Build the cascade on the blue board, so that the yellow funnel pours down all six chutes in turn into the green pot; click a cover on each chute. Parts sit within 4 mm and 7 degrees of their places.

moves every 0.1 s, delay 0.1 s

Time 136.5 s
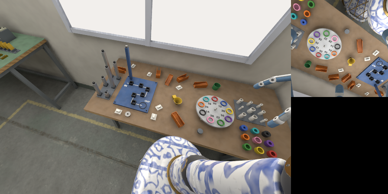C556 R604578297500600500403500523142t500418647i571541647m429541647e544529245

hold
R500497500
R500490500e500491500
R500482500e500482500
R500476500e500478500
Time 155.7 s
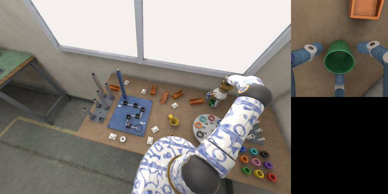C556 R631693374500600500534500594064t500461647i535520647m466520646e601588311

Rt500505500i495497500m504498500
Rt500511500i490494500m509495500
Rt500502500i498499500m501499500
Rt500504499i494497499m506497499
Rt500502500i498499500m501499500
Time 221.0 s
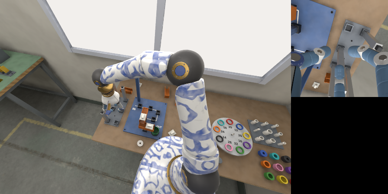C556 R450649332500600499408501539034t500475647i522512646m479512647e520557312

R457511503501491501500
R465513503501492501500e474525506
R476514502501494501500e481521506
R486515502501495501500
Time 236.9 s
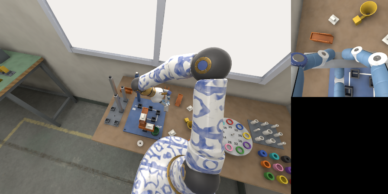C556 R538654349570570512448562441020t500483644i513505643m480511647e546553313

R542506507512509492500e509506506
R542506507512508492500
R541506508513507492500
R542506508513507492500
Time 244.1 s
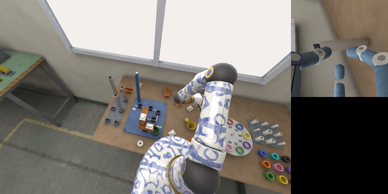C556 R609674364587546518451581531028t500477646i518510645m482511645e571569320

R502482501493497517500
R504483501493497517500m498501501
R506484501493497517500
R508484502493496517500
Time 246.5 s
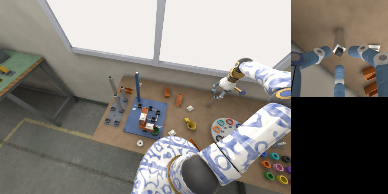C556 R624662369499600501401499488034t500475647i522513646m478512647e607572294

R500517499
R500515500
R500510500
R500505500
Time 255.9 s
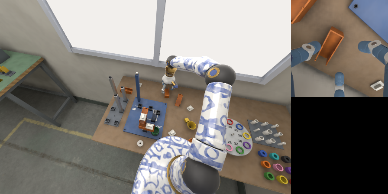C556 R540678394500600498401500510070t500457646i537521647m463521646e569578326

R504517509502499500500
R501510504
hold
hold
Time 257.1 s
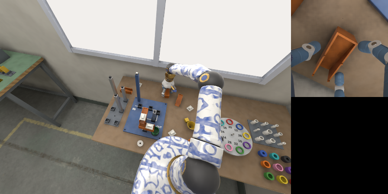C556 R542695397500600500400500509070t500457646i537521647m463521646e568592331

hold
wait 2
Rt500503500i498499500m502499500
R500500500t500508500i493496500m507496500
Rt500512500i490494500m510494500
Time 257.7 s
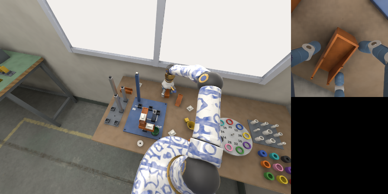C556 R542695397500600500400500509069t500458646i537521647m463521646e568592331

Rt500512500i489494500m510494500
Rt500502499i497498499m503498499
Rt500504498i495497498m506497498
R500498500t500507498i493495497m508495497
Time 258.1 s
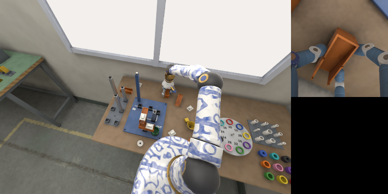C556 R542695397500600500400500509050t500467646i528517646m472517646e568592331

R500488498500498500500t500507498i493495497
R498478495500494500500t500508498i493494498m506495498
R494473488500489500500t500509498
R491473481500485500500m504495499
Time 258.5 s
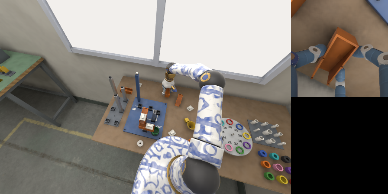C556 R541689396500600501400500503044t500468646i524515645m476516645e569585329

R490474476500482500500i496494499m503494499
R488475473499481500500
R487477471499482500500i495495498m505495498e508477485
R486478470499481500500
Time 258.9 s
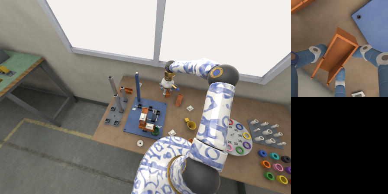C556 R537678385500600501403500476043t500468647i523515646m476515646e572573322

R486479470499481501500
R486480470499482501500
R486480470499481500500
R486479469499481500500
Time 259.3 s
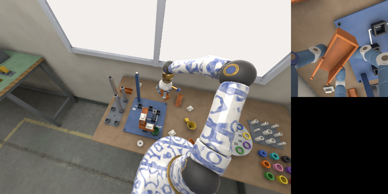C556 R531669372499600501413500450042t500468647i523516645m477516645e574563315

R486479469499481500500
R486479470499481500500
R486480470499482500500
R485480470499482500500
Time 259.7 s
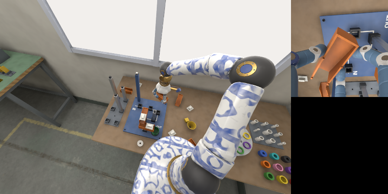C556 R526661360500600501429500430042t500468647i522516645m477516645e574556309

R485480469499481500500e503487483
R486481469499481500500
R486484469499482501500
R486487470499483501500
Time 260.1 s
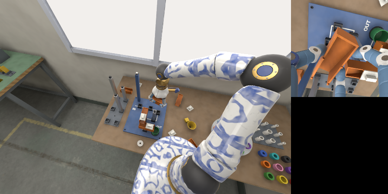C556 R519652345500600501454501411042t500468647i522516645m477516645e574548299

R488493475499485500500i496493498m504494498
R490499480499488500500
R494508488500492500500
R497513494500495501500
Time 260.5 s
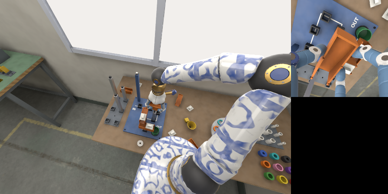C556 R515650334500600500473500404042t500468647i523515645m477515645e574546297

R499509498
hold
R500500500500500500500
hold
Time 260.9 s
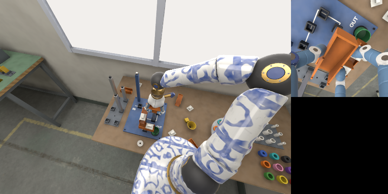C556 R514654333499600500476500403042t500468647i523515645m477515645e574547298

hold
R500501501501500500500
R501502501502500500500
R501503501
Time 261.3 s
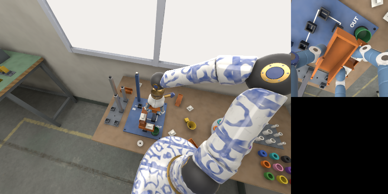C556 R514654334499600501477501403042t500468647i523515645m477515645e574547298

R501504500501500500500
R500505500i497493498m503494498
R500505500
R500505500
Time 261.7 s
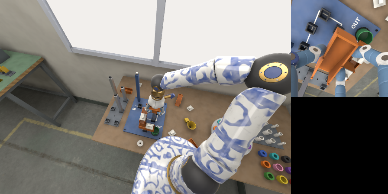C556 R514656334499600502477502403042t500468647i523515645m477515645e573547298

R500506500
R500507500
R500506500
Ri496494498m502493499
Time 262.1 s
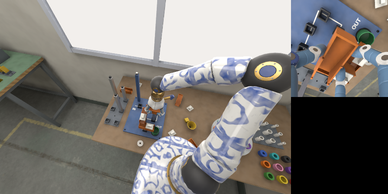C556 R514659334499600502477502403042t500468647i523515645m478515645e573549300

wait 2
Rt500507498i498495499m502495499
Rt500502500i499498500m501499500
Rt500499500i501500500m499500500
Rt500499500i501501500m499501500
R500501500t500499500i502501500m498501500
Rt500498500i503501500m497501500
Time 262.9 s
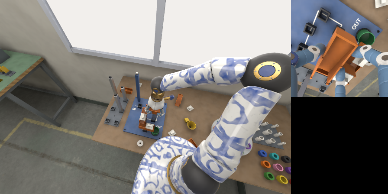C556 R514659334499600502477502403045t500465647i523516645m476516645e572549300

Rt500495499i507503500m493503500
Rt500493500i510504501m491504501
Rt500496500m492504501
hold
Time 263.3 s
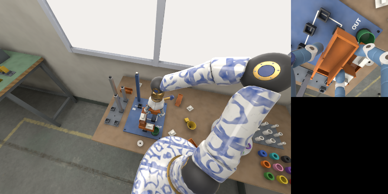C556 R514660334499600502477502403057t500461647i530518646m470518646e572549301

Ri503501500m497501500
hold
R500498500
R500488500
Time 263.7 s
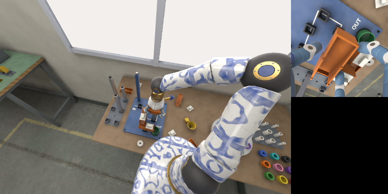C556 R514659334499600502477502403066t500459647i535520646m465521646e572549300

R501478500
R503474501500499500500
R507474502
R514478505499498500500e515499486
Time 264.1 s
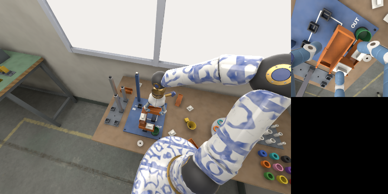C556 R515650334499600503477502403066t500459647i535521646m465521646e574546296

R521483508499497500500e518503489
R526490510499497500500e519504491
R530497511500497500500
R535506513500496499500
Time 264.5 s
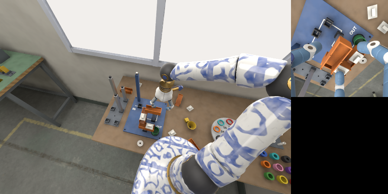C556 R525644338499600502481501402066t500459647i535521646m465521646e581546290

R539514515500496499500
R541520515500496499500
R542523515500495499500
R542524515500495499500
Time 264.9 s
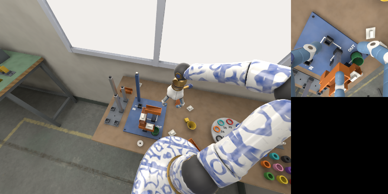C556 R544652345499600501489501401066t500459647i535521646m465521646e593553290

R542526515500495499500
R541527515500495499500
R540528515500495499500
R539529515500496500500e519526505
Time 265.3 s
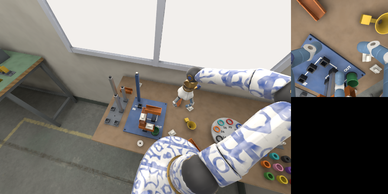C556 R562664352499600500496500400066t500459647i535521646m465521646e601563291

R538529514500496500500e519527504
R537530514501495499500e516526505
R535530513501495499500
R529529511500496499500
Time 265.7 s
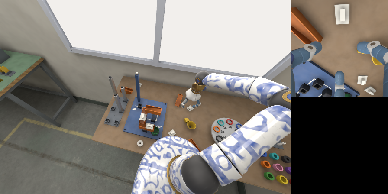C556 R578677358499600500503500400066t500459647i535521646m465521646e609575294

R523527509500497499500
R514523506501497499500
R508518503501498499500
R503510501
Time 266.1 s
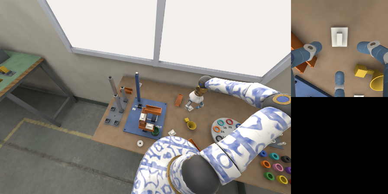C556 R585687361500600500507500400066t500459647i535521646m465521646e611582296

hold
hold
hold
hold
R501505501t500503499i498499500m502498500
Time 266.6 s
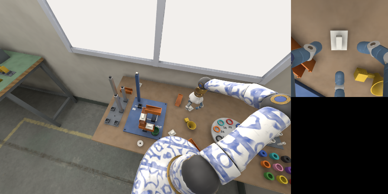C556 R585688361500600500507500400066t500459647i535521646m465521646e611583297

R502512502500500501500t500509499i493496500m507496500
R502516502t500512500i490494500m510494500
R501516501t500511500i490494500m510494500
R500513500t500511500i490494500m510494500e502510502
